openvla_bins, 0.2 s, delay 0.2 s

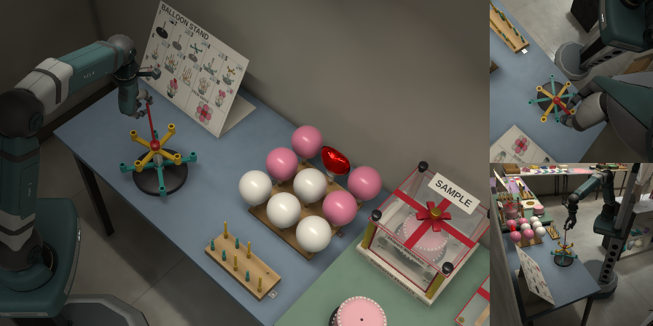R -276 -158 1655, 37 7 93, -49 86 13, 5, tips 15 32 124, 16 61 125, 7 43 74. Base. Camera 1597, 1 -58 -82

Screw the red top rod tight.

128 128 129 128 158 170 4 128 130 127 128 128 127 128 128 128 128 128 128
